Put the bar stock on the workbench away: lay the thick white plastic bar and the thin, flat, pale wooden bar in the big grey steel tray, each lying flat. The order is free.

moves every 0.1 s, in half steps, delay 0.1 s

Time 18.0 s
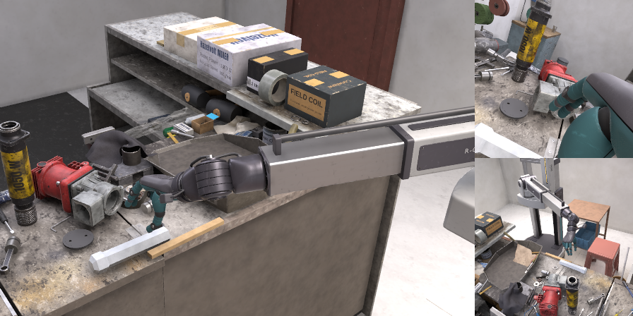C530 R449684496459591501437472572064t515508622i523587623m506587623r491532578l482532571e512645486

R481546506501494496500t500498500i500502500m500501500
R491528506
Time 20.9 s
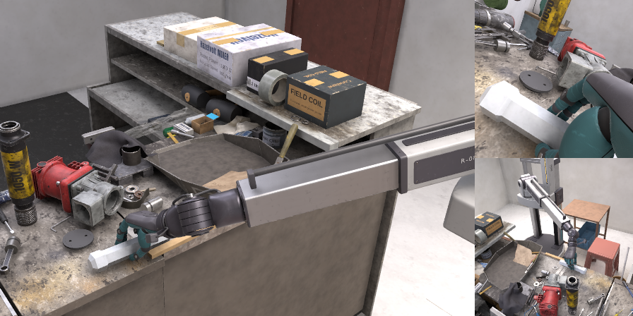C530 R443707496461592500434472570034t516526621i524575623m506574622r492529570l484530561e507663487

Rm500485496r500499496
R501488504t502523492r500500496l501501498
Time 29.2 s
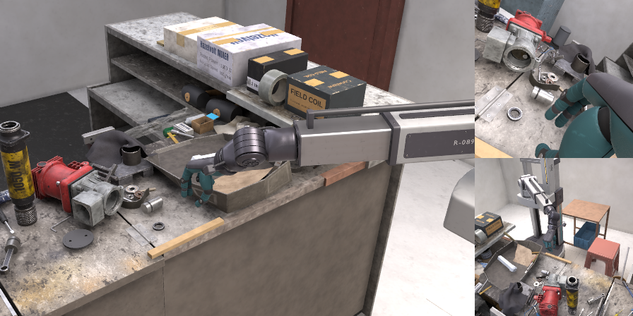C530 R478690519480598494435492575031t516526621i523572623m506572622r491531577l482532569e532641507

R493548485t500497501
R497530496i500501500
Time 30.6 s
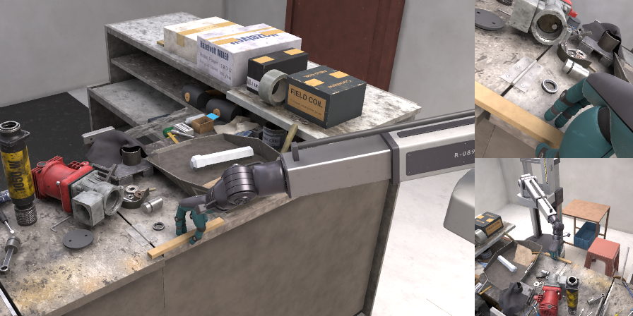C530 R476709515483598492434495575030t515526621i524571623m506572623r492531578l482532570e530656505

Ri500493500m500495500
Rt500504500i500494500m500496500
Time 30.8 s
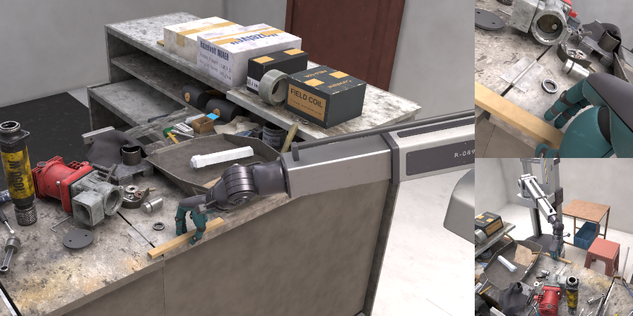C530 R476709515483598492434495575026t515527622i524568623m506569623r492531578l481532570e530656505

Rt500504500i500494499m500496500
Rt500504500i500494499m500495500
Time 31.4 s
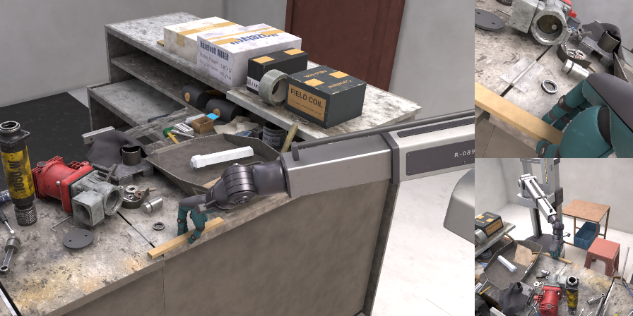C530 R476709515483598492434495575018t515531622i524563623m506564623r492531578l481532570e530656505

Rt502517493i499490497m500492496
Rt502516494i499489497m500491497r500499496l502500496
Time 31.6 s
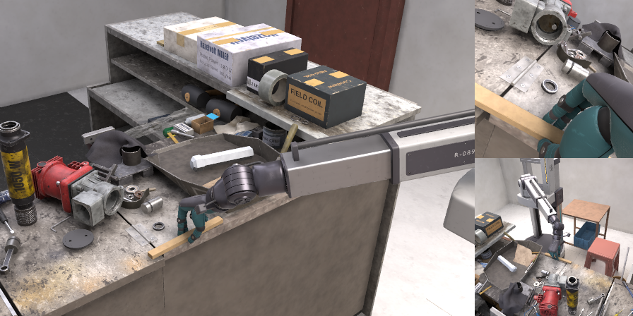C530 R476709515483598492434495575016t515533621i523563623m506564622r492531576l482532568e530656505

Rr500499496l502499496
Rm499492497r500499496
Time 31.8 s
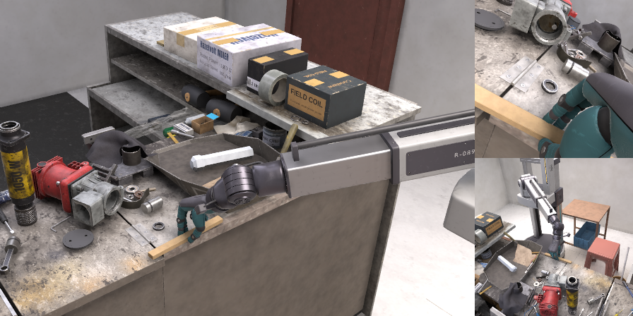C530 R476709515483598492434495575015t515533621i524562623m507563622r492530574l483531566e530656505

Ri498490498r500499496l501499496
R496488499r500499496l501499496
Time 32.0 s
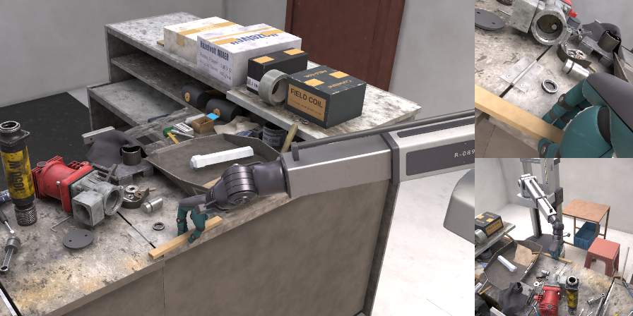C530 R476709515483598492434495575015t515533621i524562623m506563622r492529572l484530563e530656505

R489470494
R483446495500500502500r500499496l500500498
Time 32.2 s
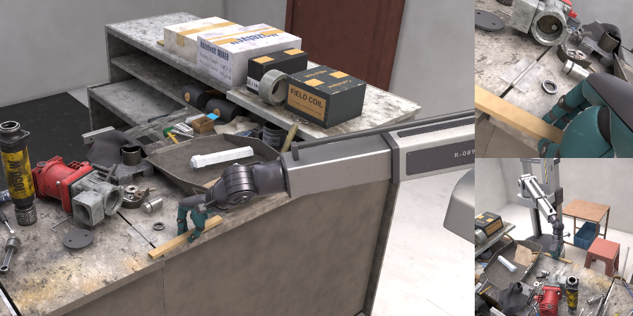C530 R475707514483598492434495575015t515532621i524562623m506563622r492529570l484530560e528653504

R478422500503502504500
R481414518507506507500r500499496l500501499
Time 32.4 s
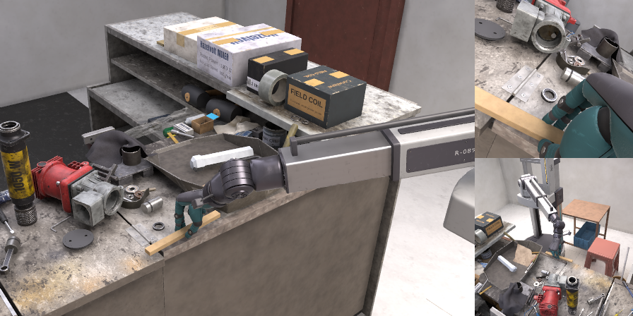C530 R473700513482598492434494575015t515532621i524562623m506563622r492528568l484530559e527647503

R490418545512510512500
R500434571517512513500t503517494r500500497l500501499
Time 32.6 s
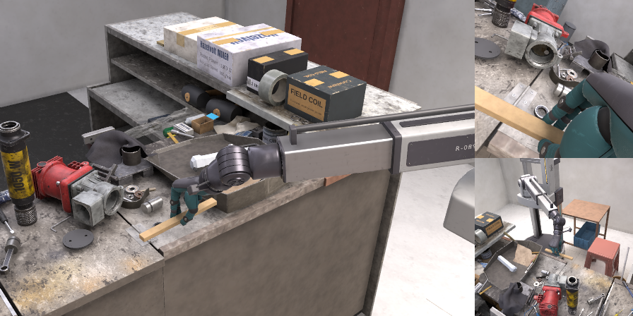C530 R471691516479598496437489577015t515532621i524562623m506563622r492528567l483530558e527640504

R509456590517514513500
R515474599517514515500
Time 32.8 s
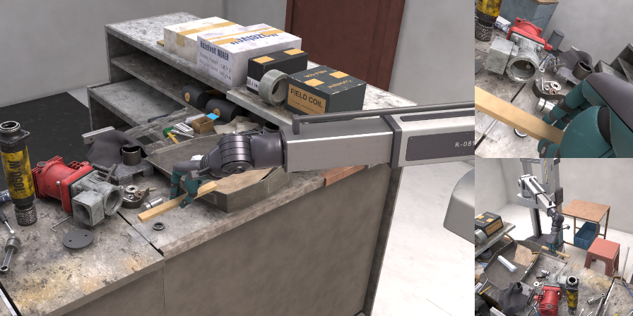C530 R471684525474596504441481579015t515532622i524562623m506563622r492528566l483531557e528638509

R520486604517514513500
R518492604516516511500r500501498
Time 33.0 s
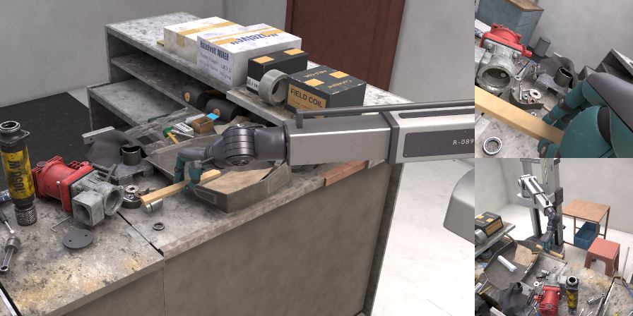C530 R472682536469594511447473580015t515532622i524562623m506563622r492528565l483531557e531639515

R517494607514516508500
R515496607511516506500
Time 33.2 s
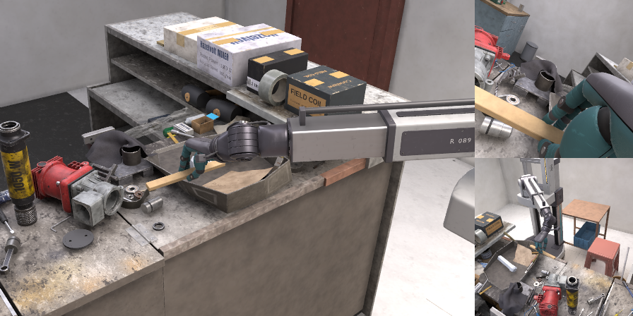C530 R474681548466592518452467581015t515532622i524562623m506563622r492528565l483531557e532641522

R510498606509516504500
R508500606504516501500
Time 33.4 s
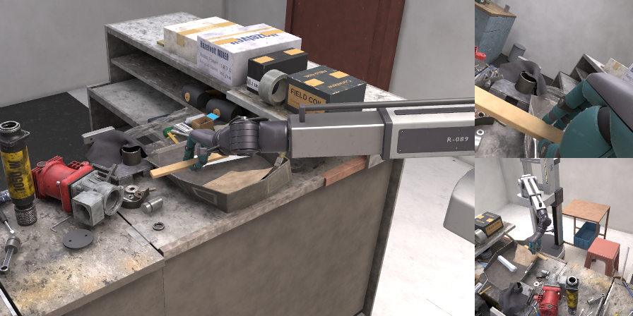C530 R475680560466591523458463583015t515532622i524562623m506563622r492529564l483531557e532642529

R507498609500516500500
R505496609496514499500
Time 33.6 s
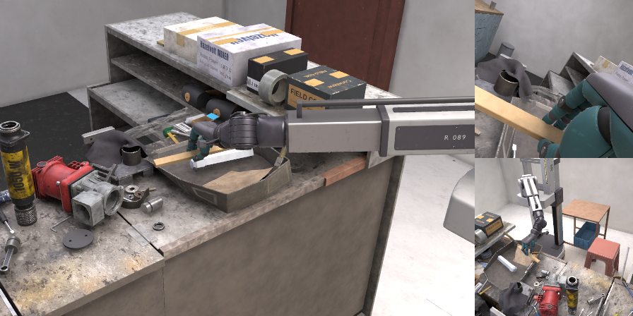C530 R476680572467591526463462585015t515532622i524562623m506563622r492529564l483531557e531642538

R503496609491514496500
R503496611484512493500
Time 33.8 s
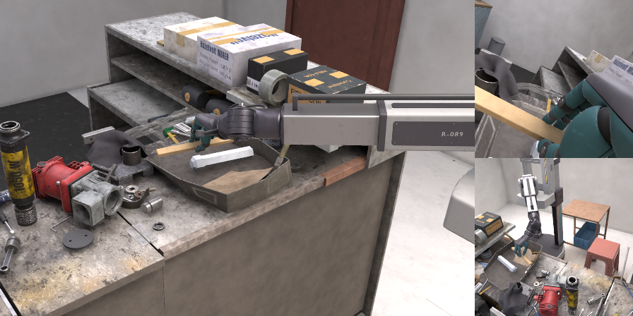C530 R476680583469592525467465588015t515532622i524562623m506563622r492529564l483531557e528640548

R503498611480510492500
R503504609476510492500
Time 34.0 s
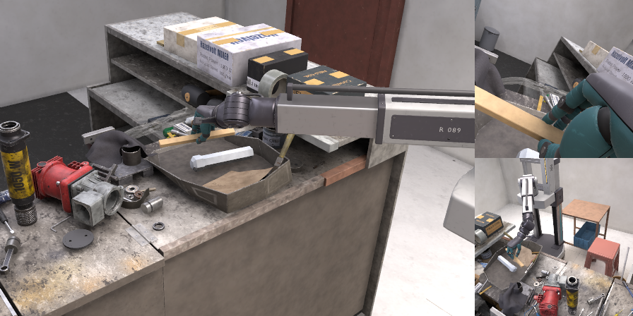C530 R477680595473594520470472591015t515532622i524562623m506563622r492529564l483531557e526637560

R502518607474508491500
R501534591476504492500
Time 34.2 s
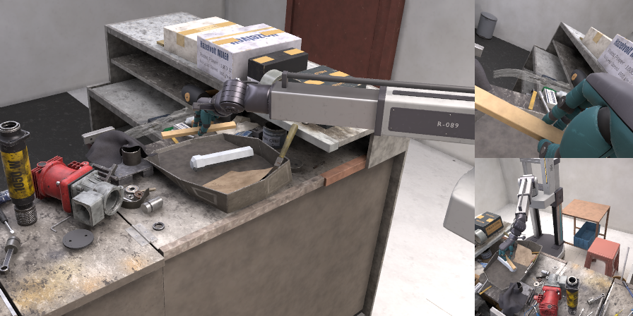C530 R477681607477597512473482595015t515532622i524562623m506563622r492529564l483531557e523636573

R501548567481504496500
R502552542489502496500
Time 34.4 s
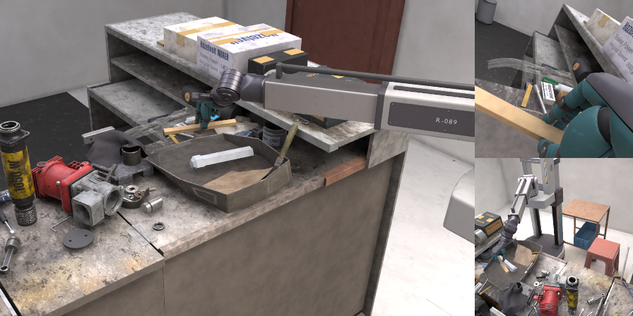C530 R477686616480598503474491596015t515532622i524562623m506563622r492529564l483531557e521638583

R502548522495500497500
R502532508498500500500
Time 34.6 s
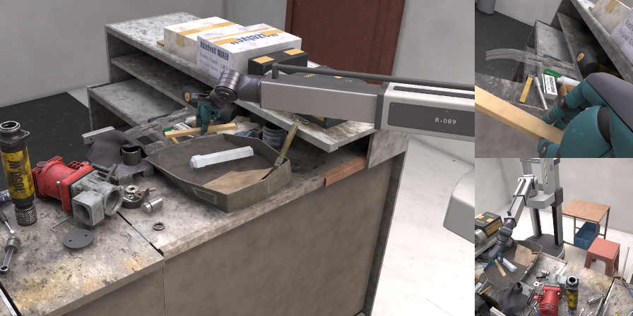C530 R477692619481598500474495596015t515532622i524562623m506563622r492529564l483531557e521642586

R500512502
hold
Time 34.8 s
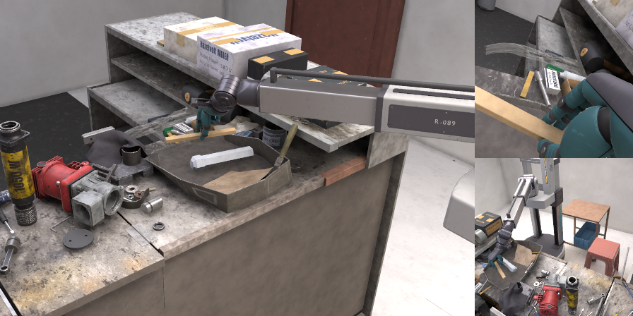C530 R477695620481598499474496596015t515532622i524562623m506563622r492529564l483531557e521644586

R500498502
hold
R501510504500502500500
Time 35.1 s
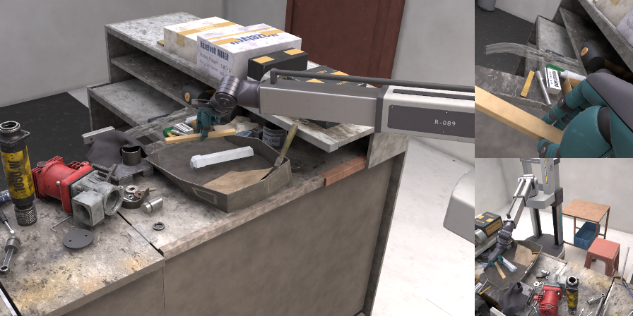C530 R477695620481598499474496596015t515532622i524562623m506563622r492529564l483531557e521644586

R501530506498506502500
R499546506496508503500
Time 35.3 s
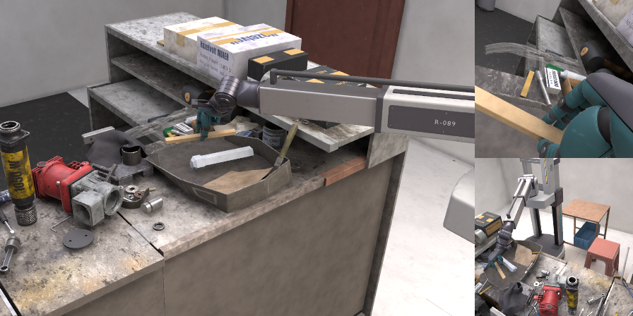C530 R477697620481598500475496597015t515532622i524562623m506563622r492529564l483531557e520647586

R499550506498508502500
R499546506498506500500
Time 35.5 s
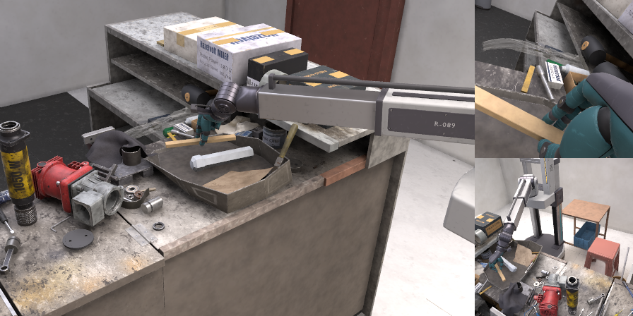C530 R477702621480598499478497598015t515532622i524562623m506563622r492529564l483531557e520652587

R501534504498504500500
R500520502
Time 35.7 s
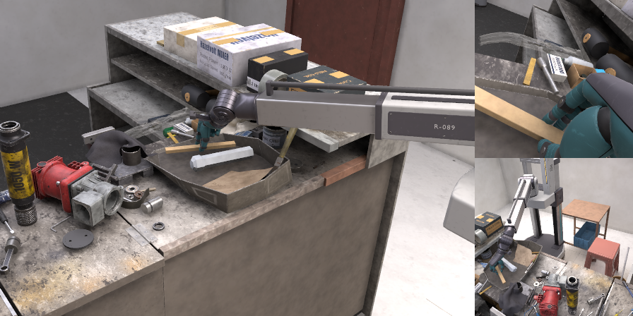C530 R477707621480598499480497598015t515532622i524562623m506563622r492529564l483531557e519655587

R500508502
hold
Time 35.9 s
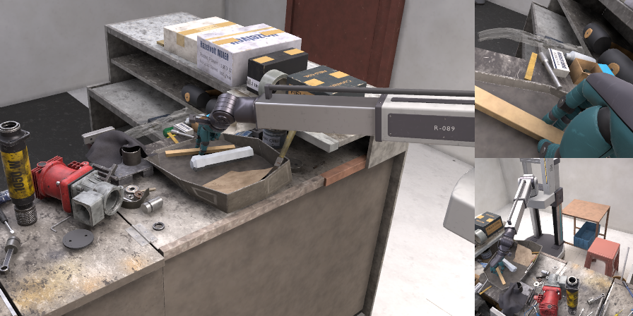C530 R477709621479598499481497598015t515532622i524561623m506562622r492529564l483531557e519656587

Rt504517494m500494498l501500500
hold
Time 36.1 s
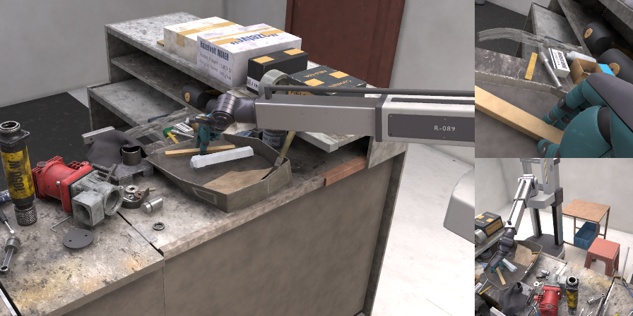C530 R477709621480598499481497598015t515532622i524561623m506562622r492529564l483531557e519656587

Rt502509497i499495499m500497499
Rt499500500i500499500m499500500r500500501l499500500
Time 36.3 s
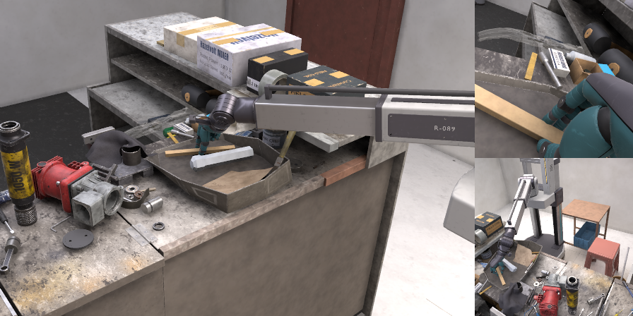C530 R477709621480598499481497598015t516532622i524562623m506562622r493529564l483531556e519656587

Rt499500500i500501500m500501500r500500501
Rt499500500r499500500
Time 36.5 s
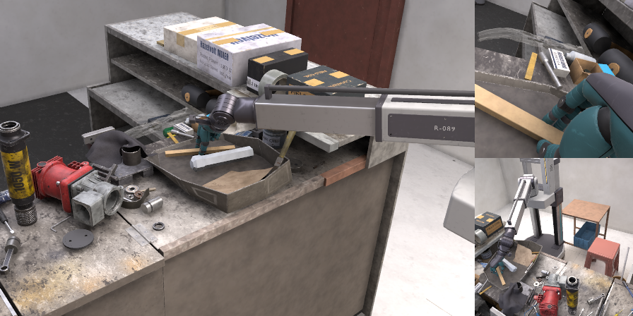C530 R477709621480598499481497598017t515531622i524562623m506563622r493529565l482531556e519656587

Rt500499500i500501500m500502500r500500499l501500500
Ri500501500
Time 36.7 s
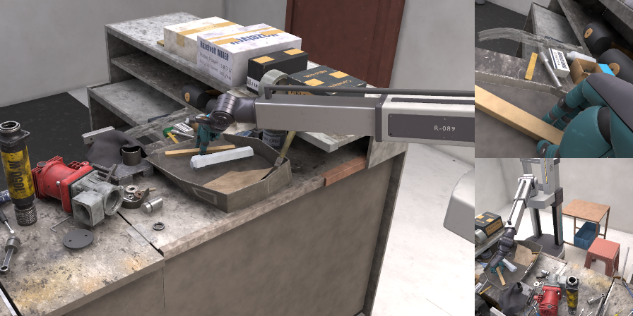C530 R477709621480598499481497598018t515531622i524563623m506564622r492529565l482531556e519656587

Rt500494500i500507500m500506500r500500501l501500501
Rt500492500i500509500m500510501r500500505l500499505
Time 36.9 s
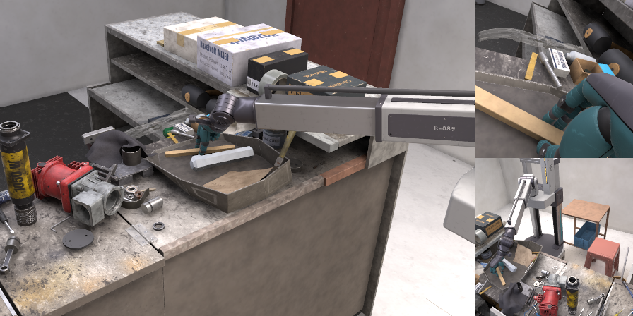C530 R477709621480598499481497598020t515530622i524565623m506565622r493529565l483531556e519656587

Rt500491500m500511501r499501510l500500509
Rt499492500i500503500m500509501l500500507
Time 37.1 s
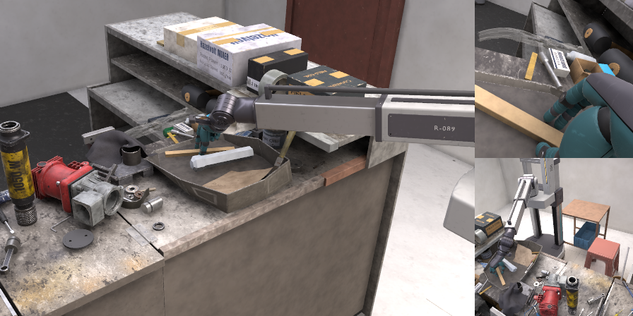C530 R477709621480598499481497598032t515525622i524571623m506572622r492529569l483530561e519656587

Rm500507501
Ri500499500r499502504l500501502
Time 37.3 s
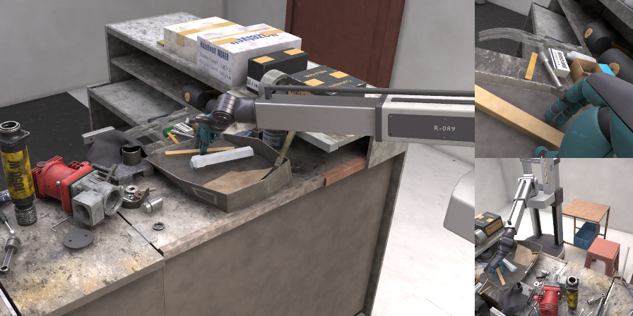C530 R477709621480598499481497598037t515522621i524572623m506575623r492530574l483531564e519656587

R504490501t500496501i500501500m501505501r500502504l499502506
R506470499502500502500
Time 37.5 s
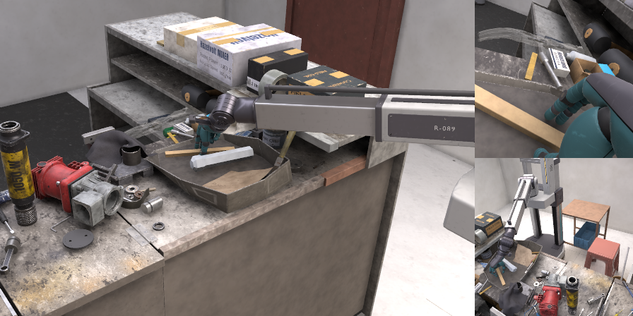C530 R477708621480598499481497598040t515520622i524572623m506578623r491531576l482531566e519655587

R507444495505500503500i500504500m500502500l500501505
R506424489509500504500t501500500m500498500
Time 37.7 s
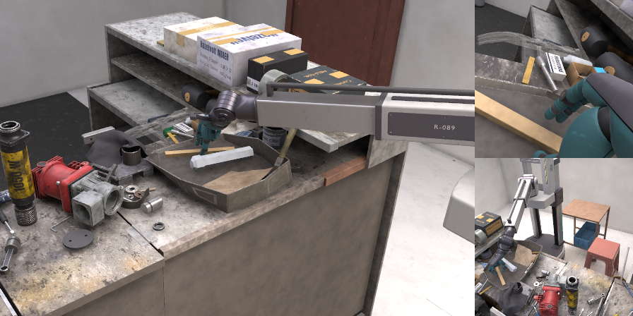C530 R477702621478598501481495598044t515518622i524573623m507580623r492532578l482532570e521651586

R502412481516502507500t500499500i500505500m500500499
R497410472523504512500t500498500i500504500m500499500
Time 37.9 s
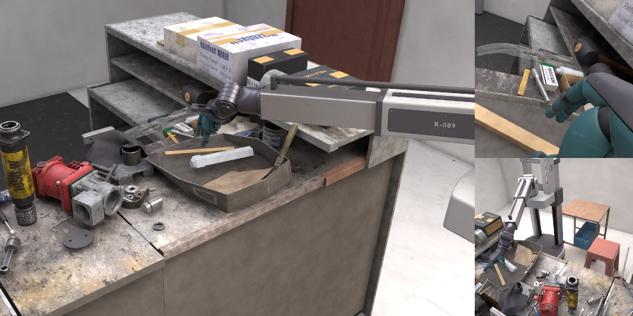C530 R478692619476597506482489598045t515518622i524576623m507579623r492532578l482532570e522644581

R490418469527504513500i500504500m500501500
R488434470527502513500t500496500i500505500m500503500
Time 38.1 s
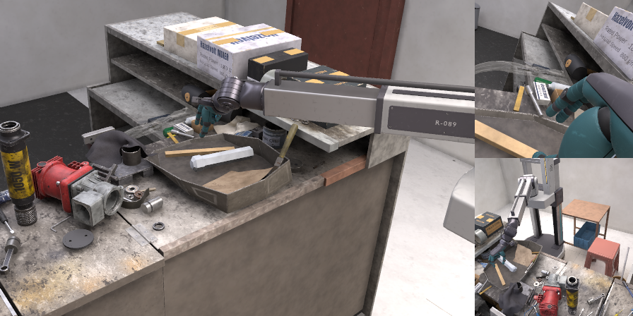C530 R476683615471594517484478596047t515516622i524578623m507579623r492532579l482532570e523640574

R487450474523502512500t500498500i500503500m500502500
R488464480518502509500t500495500i500505500m500505500
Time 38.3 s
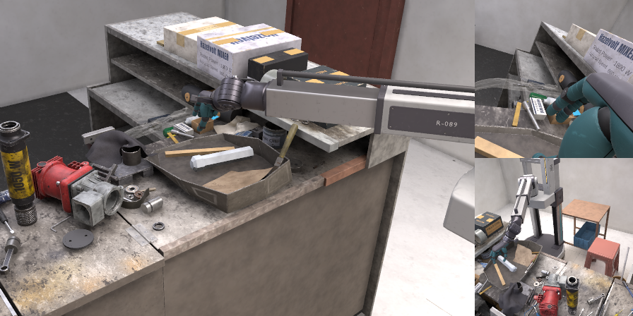C530 R475677613467591525486469594052t515515622i524581623m507581623r492532579l482532570e523638569

R491478487511502506500t500495500i500504500
R497490496
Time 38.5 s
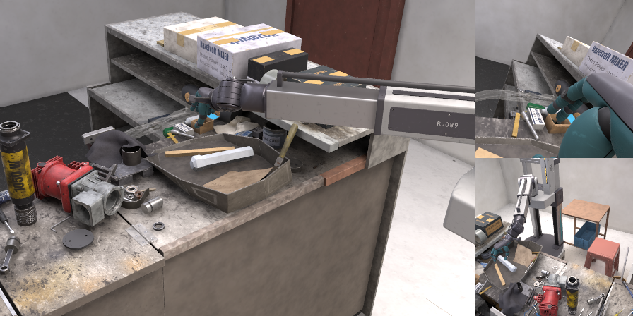C530 R474674611465589529487464593057t515512622i524584623m507584623r492532579l482532570e523638566

hold
hold
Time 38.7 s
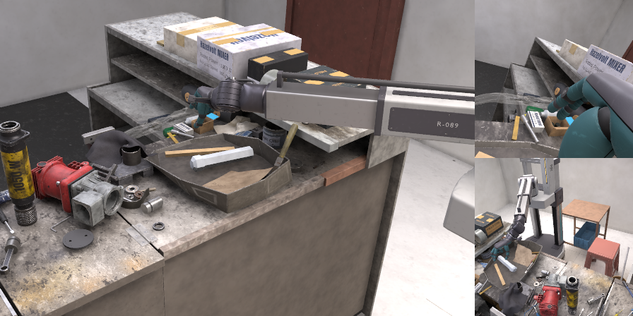C530 R473674611465589530487464592060t515510622i524585623m507585623r492532579l482532570e522637566

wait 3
R502502502
hold
hold
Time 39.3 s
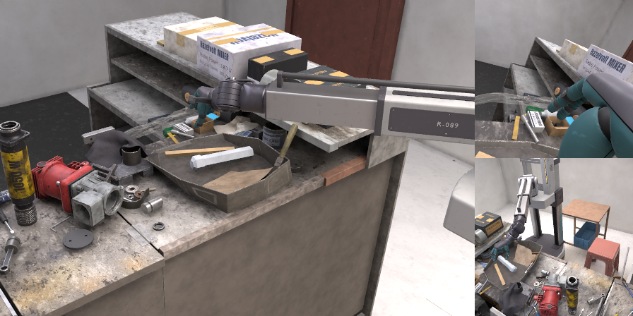C530 R474674611465589530487464592060t515510622i524585623m507585623r492532579l482532570e523638566

hold
hold
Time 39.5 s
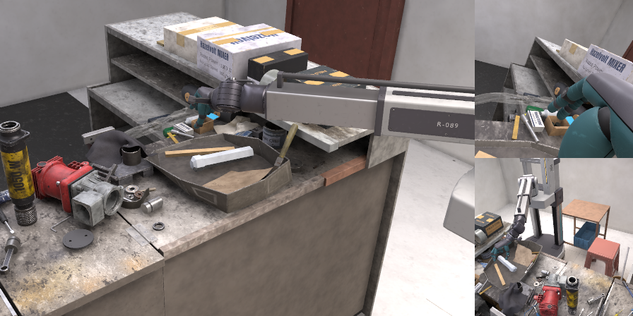C530 R474674611465589530487464592060t515510622i524585623m507585623r492532579l482532570e523638566

hold
hold
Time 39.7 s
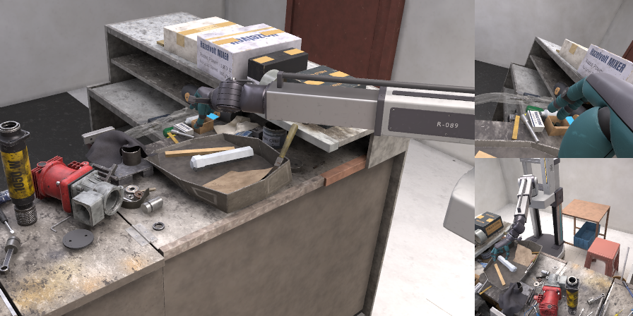C530 R474674611465589530487464592060t515510622i524585623m507585623r492532579l482532570e523638566

hold
hold
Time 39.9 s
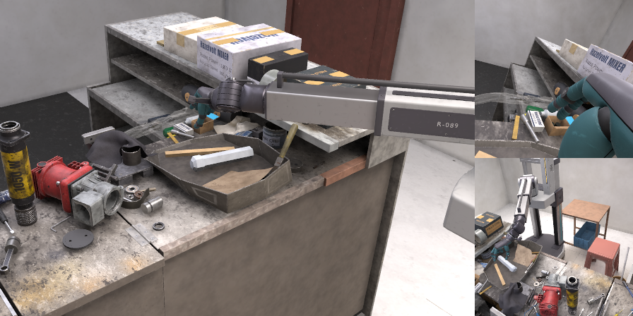C530 R474674611465589530487464592060t515510622i524585623m507585623r492532579l482532570e523638566

hold
hold
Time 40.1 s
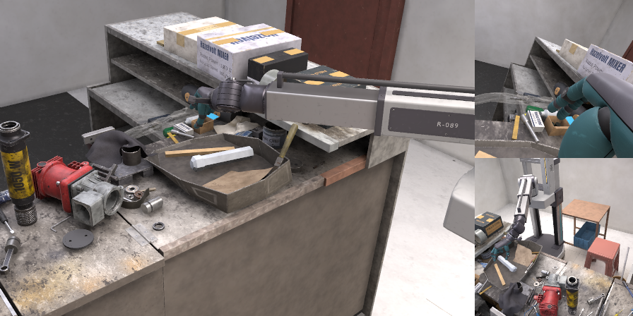C530 R474674611465589530487464592060t515510622i524585623m507585623r492532579l482532570e523638566

done
